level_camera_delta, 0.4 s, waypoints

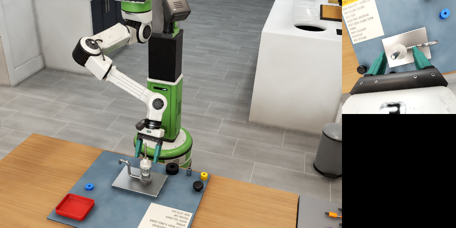R -77 930 1234, -17 91 -39, -92 0 40, 71. Base. Camera 1078, 1 51 86, 100 -2 0

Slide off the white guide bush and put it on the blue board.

R497502492500500500460 B500500500
